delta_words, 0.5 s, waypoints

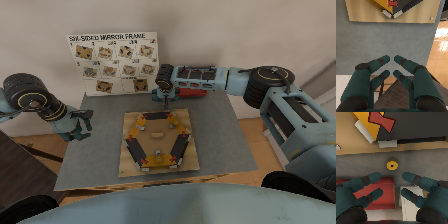R -8 547 421, -1 96 27, -100 0 -3, 35, tips 18 -26 110, 19 26 110, -19 25 110, -19 -25 110. L -313 447 191, 0 100 0, 10 0 -99, 7, tips 19 12 131, 19 -11 131, -19 -12 131, -19 11 131. Base. Head -5 58. Camera 587, 0 85 53, 100 0 0

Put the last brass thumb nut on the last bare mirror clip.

R left 3 down 35 away 5 tipaway 1 ccw 4t500500500i500500500m500499500r500501500 L right 0 open 1i500500500m500500500r500500500 B500500500
